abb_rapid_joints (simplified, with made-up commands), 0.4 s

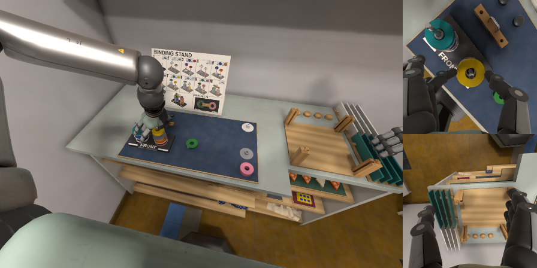R joints -20 129 12 96 -73 35 23, 473 -504 240, 0 0 -100, 0 100 0, 126, tips 0 -75 145, 23 74 147, 0 74 147, -23 74 147. L joints 123 39 -130 120 -72 -4 -60, 514 285 112, 23 24 -94, 72 -70 0, 49, tips 0 36 145, 23 -83 143, 0 -31 146, -23 -78 145. Torso joints 673. Base. Head 12 50. Camera 130 15 595, 63 13 -77, 20 -98 0
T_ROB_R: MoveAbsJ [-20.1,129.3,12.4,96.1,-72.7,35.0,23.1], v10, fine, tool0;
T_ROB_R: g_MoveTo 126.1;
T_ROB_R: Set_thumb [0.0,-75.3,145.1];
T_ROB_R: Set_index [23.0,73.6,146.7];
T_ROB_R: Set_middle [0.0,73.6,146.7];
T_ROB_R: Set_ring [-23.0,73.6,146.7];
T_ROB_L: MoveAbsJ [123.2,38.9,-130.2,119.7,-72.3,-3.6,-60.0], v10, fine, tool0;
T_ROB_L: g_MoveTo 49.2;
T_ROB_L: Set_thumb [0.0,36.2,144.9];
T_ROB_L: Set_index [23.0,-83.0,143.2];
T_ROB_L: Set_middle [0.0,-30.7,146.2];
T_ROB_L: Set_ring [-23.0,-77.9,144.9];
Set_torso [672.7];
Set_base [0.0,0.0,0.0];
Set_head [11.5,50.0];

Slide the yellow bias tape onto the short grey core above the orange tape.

T_ROB_L: MoveAbsJ [119.9,38.5,-131.0,118.9,-70.5,-6.9,-59.7], v80, fine, tool0;
T_ROB_L: g_MoveTo 34.4;
T_ROB_L: Set_thumb [0.0,24.4,142.9];
T_ROB_L: Set_index [23.0,-82.6,143.4];
T_ROB_L: Set_middle [0.0,-13.9,142.2];
T_ROB_L: Set_ring [-23.0,-78.4,145.2];
Set_base [0.0,-0.1,0.0];
Set_head [11.4,50.0];
